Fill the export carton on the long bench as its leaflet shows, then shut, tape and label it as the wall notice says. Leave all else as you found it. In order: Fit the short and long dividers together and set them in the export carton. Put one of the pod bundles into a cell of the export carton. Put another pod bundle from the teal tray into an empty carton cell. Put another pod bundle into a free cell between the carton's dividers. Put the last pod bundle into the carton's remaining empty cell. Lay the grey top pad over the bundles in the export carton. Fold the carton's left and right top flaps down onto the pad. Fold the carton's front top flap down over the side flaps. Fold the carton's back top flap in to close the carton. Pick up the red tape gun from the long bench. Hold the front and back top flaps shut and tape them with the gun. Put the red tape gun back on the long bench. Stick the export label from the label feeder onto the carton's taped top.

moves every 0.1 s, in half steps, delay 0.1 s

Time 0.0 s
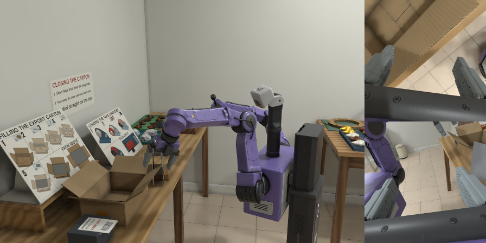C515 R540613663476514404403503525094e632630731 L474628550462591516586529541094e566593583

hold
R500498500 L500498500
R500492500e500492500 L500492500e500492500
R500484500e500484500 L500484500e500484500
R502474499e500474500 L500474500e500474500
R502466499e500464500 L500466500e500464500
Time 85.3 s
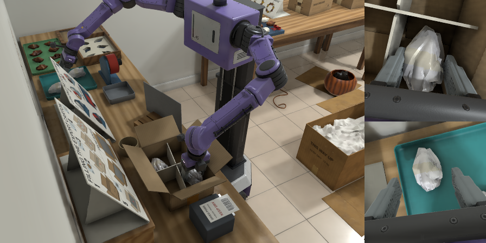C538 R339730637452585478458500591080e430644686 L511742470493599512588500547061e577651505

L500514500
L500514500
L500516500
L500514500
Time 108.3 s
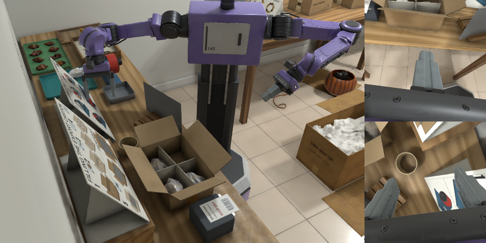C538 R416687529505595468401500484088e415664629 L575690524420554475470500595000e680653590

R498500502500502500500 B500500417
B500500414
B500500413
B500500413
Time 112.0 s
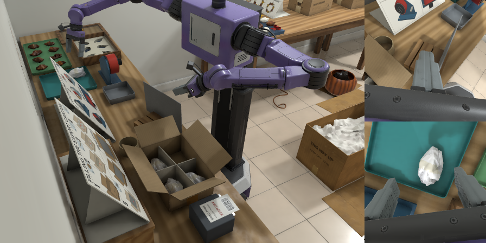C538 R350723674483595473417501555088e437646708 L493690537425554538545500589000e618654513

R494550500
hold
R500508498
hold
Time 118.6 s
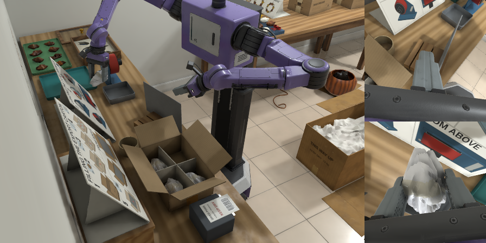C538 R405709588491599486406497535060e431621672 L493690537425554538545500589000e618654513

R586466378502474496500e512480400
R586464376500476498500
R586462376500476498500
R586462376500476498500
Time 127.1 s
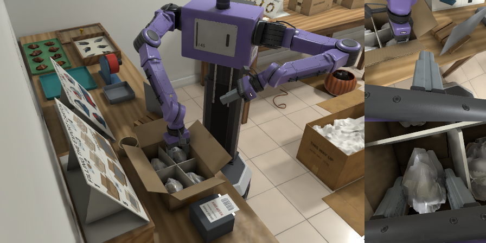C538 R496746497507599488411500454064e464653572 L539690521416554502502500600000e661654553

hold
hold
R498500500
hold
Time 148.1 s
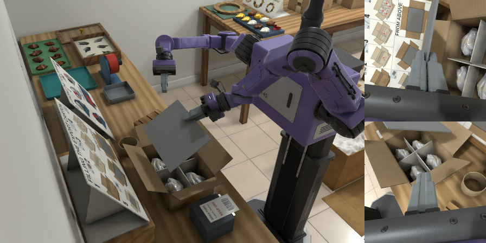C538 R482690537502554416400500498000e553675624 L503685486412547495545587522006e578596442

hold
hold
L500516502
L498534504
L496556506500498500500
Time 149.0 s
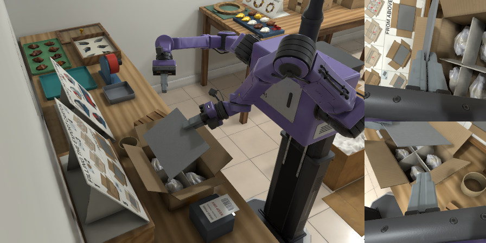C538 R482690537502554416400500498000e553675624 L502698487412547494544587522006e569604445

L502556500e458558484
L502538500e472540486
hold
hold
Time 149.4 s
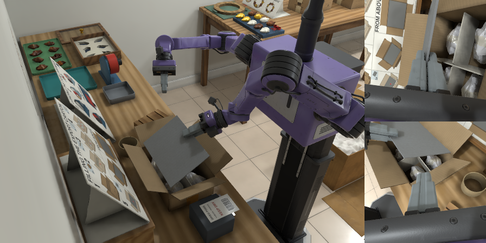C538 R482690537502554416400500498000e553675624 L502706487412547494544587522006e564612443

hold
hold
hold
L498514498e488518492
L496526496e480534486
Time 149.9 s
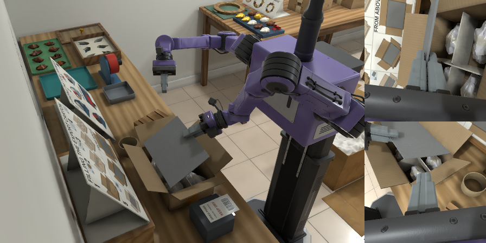C538 R482690537502554416400500498000e553675624 L502706487412547494544587522006e564612443

L496538496500500502500e474544486
L496538496e476544490
L498536496e480542492
L498532498498500500524e482538492
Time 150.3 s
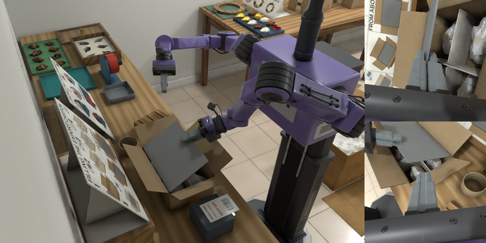C538 R482690537502554416400500498000e553675624 L501712487411546494544587522006e560619441

L500524498
hold
L500504500
L500500500502500500500
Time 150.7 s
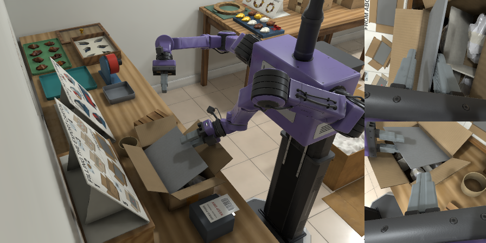C538 R482690537502554416400500498000e553675624 L501715486412546493544587522030e558623440

L500498500504500492500e502508470
L502498500508500484500
L504500500514500474500
L506504500516500468500
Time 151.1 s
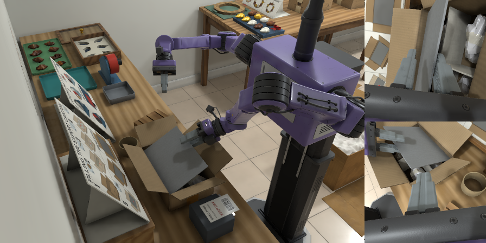C538 R482690537502554416400500498000e553675624 L501715487415552495550583525030e559623434

L510512504518500466500
L514522508518500464500
L518530510520500464500
L520532512520500462500
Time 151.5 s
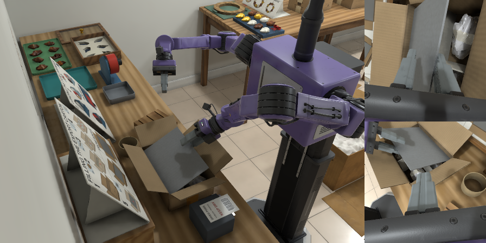C538 R482690537502554416400500498000e553675624 L503718488427568501564569533030e560626425

L520534510520500462500
L520532510520500464500
L520524508516500468500
L520510510512500474500
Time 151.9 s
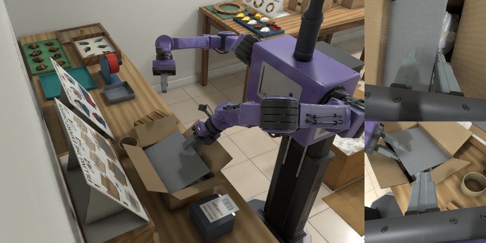C538 R482690537502554416400500498000e553675624 L507723489443582509577549540030e561630419

L518490510508500484500
L518478510
L514478506
hold
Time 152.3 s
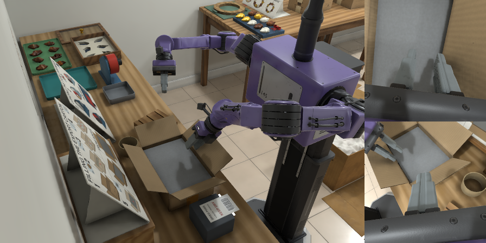C538 R482690537502554416400500498000e553675624 L509721491448584512580544541030e562629418

hold
hold
hold
R496520500500496500500 L510476498
R492544500502492500500 L520452494502500500496
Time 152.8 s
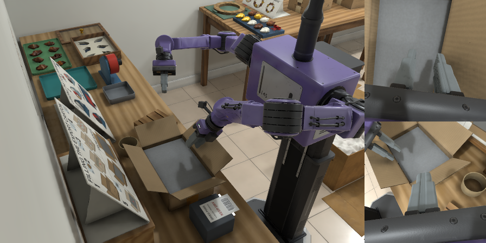C538 R482690537502554416400500497000e553675624 L510720491448584512580544541030e562628417

R484578498504486500500 L534424476506500500500
R478602498504482500500 L544412454514498500496
R476618494504478500500 L548422420526496498500
R476622490506478502500 L548440394538494498496
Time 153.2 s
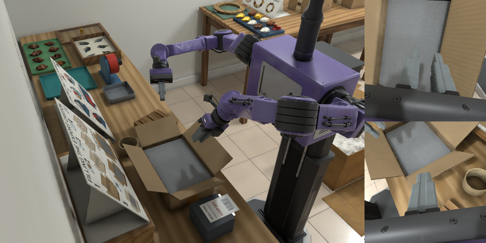C538 R478707536512555417401500486000e546672623 L517706483447583518579540545018e572622407

R484610476506482502500 L548458376544494498500
R494592464504488502500 L548468370548494498496
R502570454 L546476368548494498500
R508552454e438442478 L544484368548492498496
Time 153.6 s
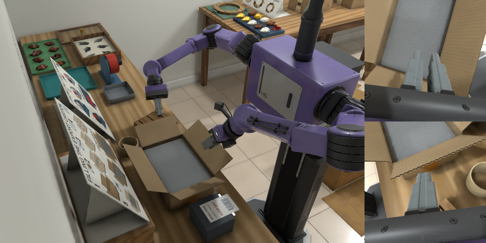C538 R477722531517557420402500479000e535665620 L524701462447577537578526557010e600629383

R506532468e456450484 L538498368548492498500
Re474468490 L534514368546492498497
R500506494 L528534368542494498500
L524550372538494500497
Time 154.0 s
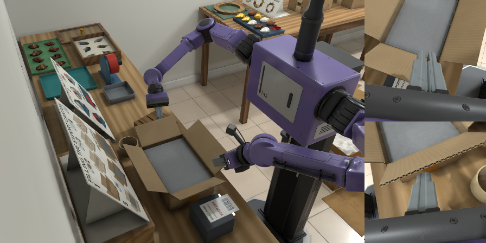C538 R478725528517557420402500479000e530659618 L529702444447567551576512564004e629642375

L518568390532496500500
L510584414528496500500
L494590460
L476586502
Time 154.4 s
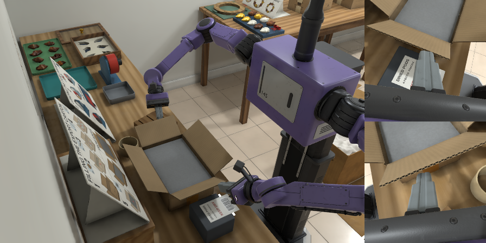C538 R478725527517557420402500480000e530659618 L531714429445558560574501567000e637652376

L464572534
L462556544
L472534534
hold
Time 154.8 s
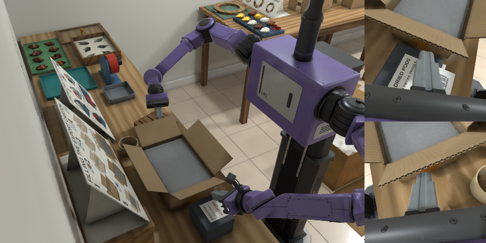C538 R478725528517557420402500480000e530659618 L526724434446558561575500567000e626654375

L496504506
hold
hold
L500500502
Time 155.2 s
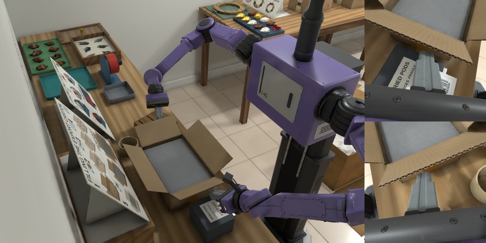C538 R478725527517557420402500479000e530659618 L525725435445558561574500567000e625654375

hold
L500500500e508518502
Le514526502
Re500500500 Le520534502
Le520530502
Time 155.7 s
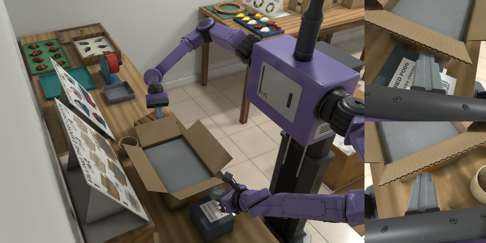C538 R478725527517557420402500479000e529659618 L525725435445558561574500567000e626657375

R502498498 L500498502e514532504
R506484490 L496484510
R512466480 L492466520
R516450470 L486450530
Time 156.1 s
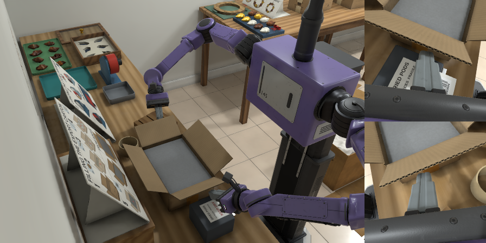C538 R478724527517557420402500479000e531660619 L525724435445558561574500567000e628660375

R520446462 L482444540
R524448454 L476448548
R528454446 L474454554502498500500
R530466440 L470466560500494500500
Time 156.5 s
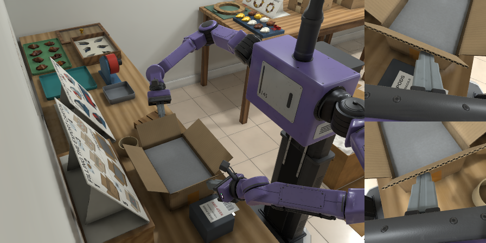C538 R482715519517557420402500480000e532662619 L521715443445558561574500567000e623657375

R532476436 L470476562498488498500
R534490434 L470490562496482496500
R532500436 L472500562496474494500
R530516440 L472512562496468494500
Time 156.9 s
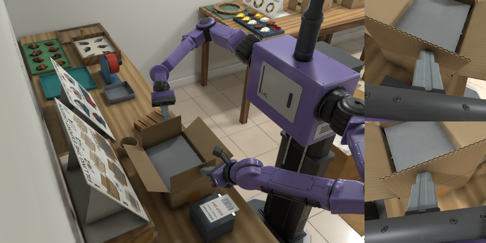C538 R486712510517557420402500479000e526653616 L517712451443560556570500572000e612652376

R528532444 L472522558496460492500
R526546450 L472532552494454492500
R522558458 L472542546494448492500
R516562472500500500500 L474550540494444490500
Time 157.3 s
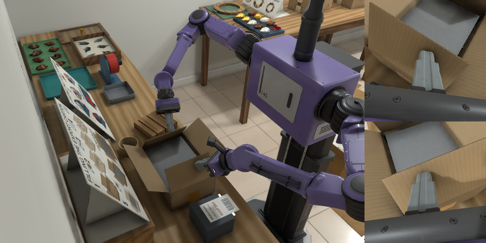C538 R491718501517557420402500479000e517645609 L512717461435565538551500586000e601660379

R510562486e472522474 L478558532496442488507
R502556500e484530486 L484554526498442488500
R494546510e494528496 L490546522498442488525
R494530512e500518502 L494530522498446488500
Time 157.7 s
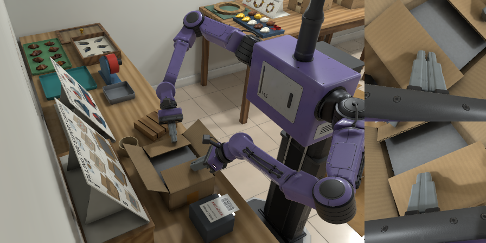C538 R493726499517557420402500479000e514648606 L510724465430569518526500597018e588668386

L498520526498448488524
R496508506 L496512528500452488500
L496508530500454488523
L492506532502456486500e436508568
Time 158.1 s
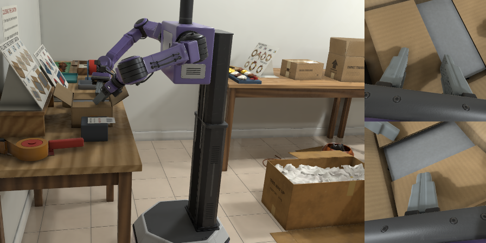C519 R399624704497557418400500504000e446546802 L407623672434573516523500597067e454566583

L495508530498456486518
L492506533499458488500
L489508530499460488500
L488508534501466489500
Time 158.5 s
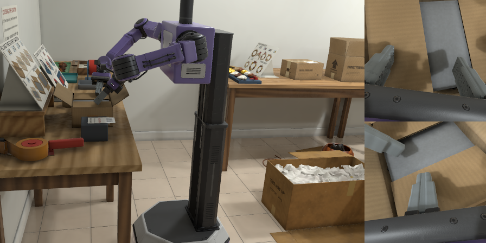C519 R399624704496557418400500504000e446546802 L406623677437577498497500600094e448566596

L488508534502470491500
L486510535502476493500
R497504505 L487512530502480493500
R495492514 L489520523501486496500
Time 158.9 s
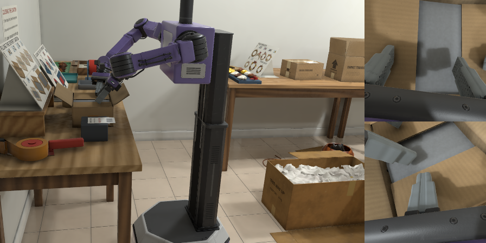C519 R399624705496557418400500504000e446546802 L404624682440580490483500599094e445567606

R490476527 L493526514501492496500
R475454539506498499500 L498524507
R456440544510496499500
R428434541518494499500
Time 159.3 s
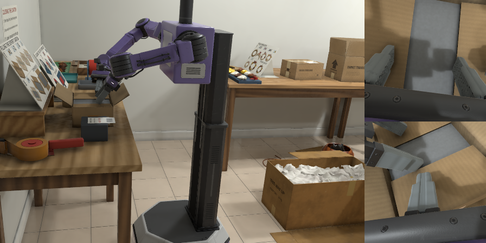C519 R397620708497558419400500504000e449544804 L403626684442580486478501598094e445567610

R406436534522494498500
R389440524527492499500
R382446514529490499500
R376456501531490500500
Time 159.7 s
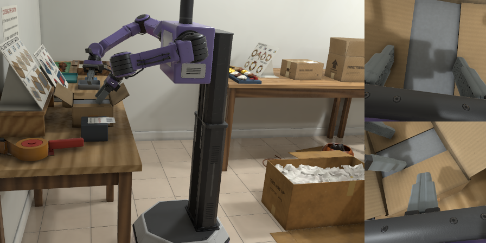C519 R382610714500568426400500500000e442536798 L403626684442580485478502598094e444567610

R374468485531490500500
R375482470532490502500
R376494457530490503500
R384504449528490503500
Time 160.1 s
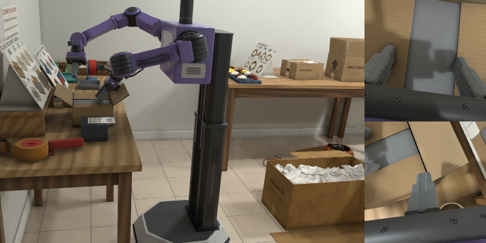C519 R363604712504579439400500494000e426529780 L403626684442580485478502598094e444567610

R395514446523490502500
R424528445517494502500
R453542446511496503500
R477552452507498502500
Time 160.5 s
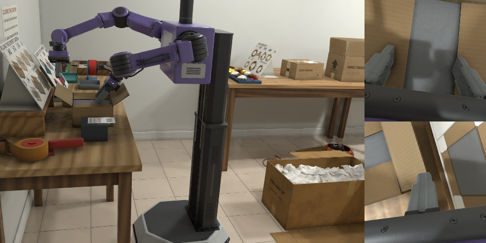C519 R347606703506586450401501489000e416533760 L403626684442580485478502598094e444567610

R492554461e483528457
R497542474e491518473
R498526486e497508486
hold
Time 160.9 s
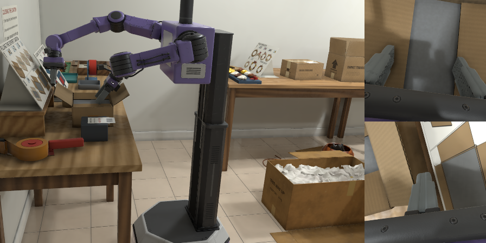C519 R346614696506587452401500488000e414537754 L403626684442580485478502598094e444567610

hold
hold
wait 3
R497502503
hold
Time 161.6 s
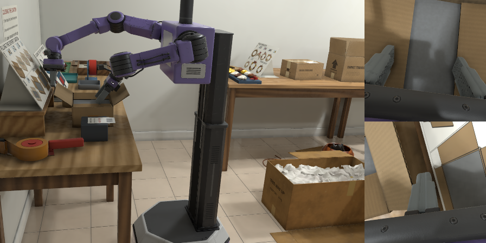C519 R346614696506587452401500488000e414537754 L403626684442580485478502598094e444567610

hold
hold
R511494510496498499500
R525486518493494498500
R541474525487494497500
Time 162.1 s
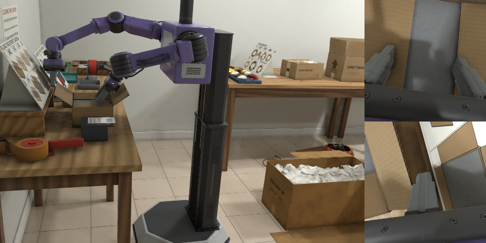C519 R346614697506587451401500488000e415536756 L403626684442580485478502598094e444567610

R553466522483496498500
R563470521481498497500
R571478519481498497500 L498514499
R575490520482498494500
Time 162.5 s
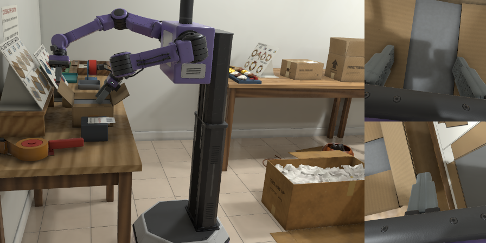C519 R355607700507581442401498486000e420532769 L404626684442580486479502598094e444567610

R580502521482498494500
R575504520482500494500e543500572
R573510521482500494500
R571522521484500496500
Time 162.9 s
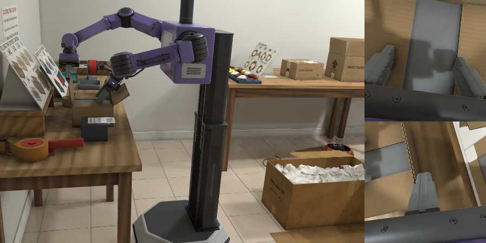C519 R366606703509576435401499485000e427531781 L404626684442580486479501598094e445567610

R568534522484500496500
R563544521484498496500
R556552519484498496500
R547554515484498496500
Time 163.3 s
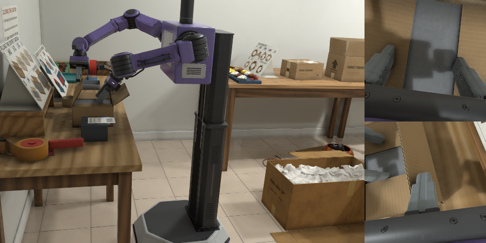C519 R377609706510570429401499486000e433536790 L404626684442580486479502598094e444567610

R541560514486498495500
R522560513489498497500
R505554511491500496500 L498510499
R494548510493500498500 L500492500
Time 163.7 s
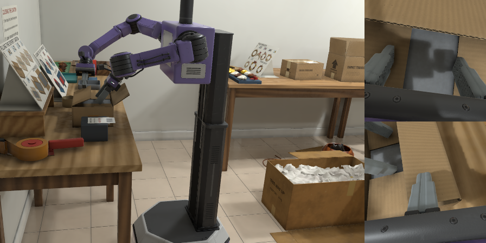C519 R383618707511563423401500485000e434542793 L404626684442580486479502598094e444567610

R489540507 L506468500504502499496
R493530504 L515442509504510499500
L525426516502522501496
L534424527502536501496
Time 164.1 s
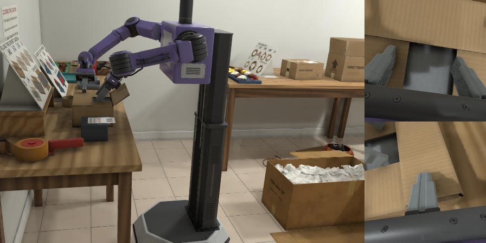C519 R381622708511561421401500485000e433544792 L405620685442581489481500598088e444564608

L540432535502550501496
L542440543502560501496
L544444544500564502496
L549448547501566504496
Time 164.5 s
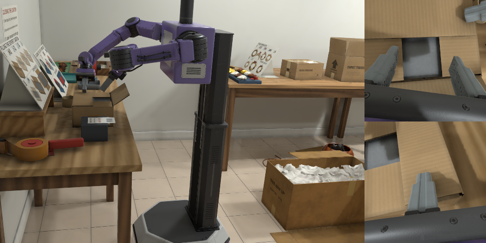C519 R381622708511560421401500485000e433544792 L412609691440580506508499600080e444560603

L554456548501566504496
L558466551503566503496
L565480552502566501496e509518479
L572494556502566501496e508526492
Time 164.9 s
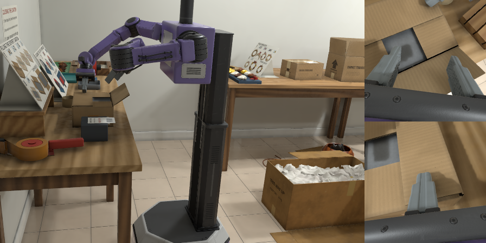C519 R381622708511560421401500485000e433544792 L422601700446578530548499588072e445560599

L579508558500566502496
L582516562501566504496
L581524560501566504496
L562540556502556501496
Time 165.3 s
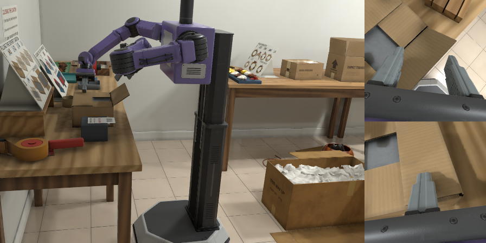C519 R381622708511561421401500485000e433544792 L434602708457577546573500568064e446564600

L539554548502544501496
L507564537502528500496
L486562526502514500496
L481546515500506500496
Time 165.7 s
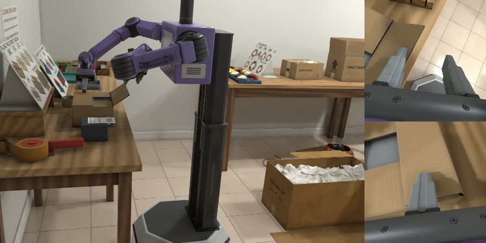C519 R381622708511561421401500485000e433544792 L441610716468576556587500549055e447569602

L478532503500500500496
L481516499500498500496
L483510496500498500496
L485506498498498500496
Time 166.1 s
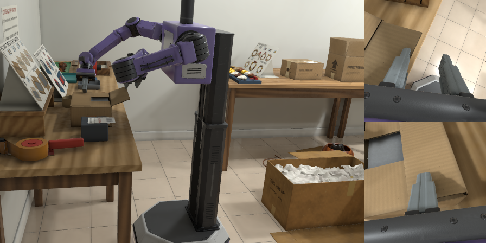C519 R382622708511561421401500485000e433544792 L440614717469576557588500547044e447571602

L487506497498498500496
L489504499498498500496
L491504498500498500496
L491504498500498500496
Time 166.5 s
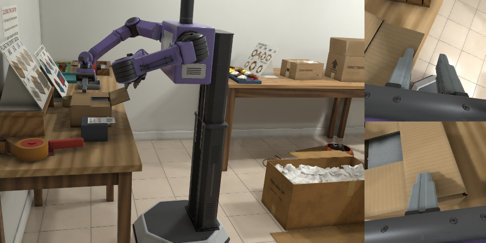C519 R382622708511561421401500485000e433544792 L439615717469576557588500547035e447571602

L494504500500498498496
L494502500500500498496
L496502499500500498496
L496500501500500500496
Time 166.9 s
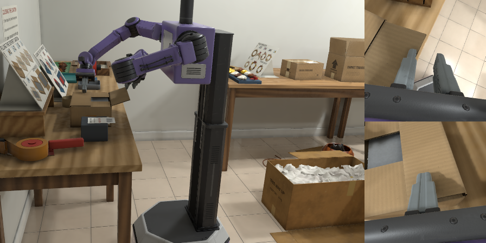C519 R381622708511561421401500485000e433544792 L438615717469577556588500548027e447571602

L496502501500500500496
L498502500500500500496
L498502500500500500496
L498502500500500500496
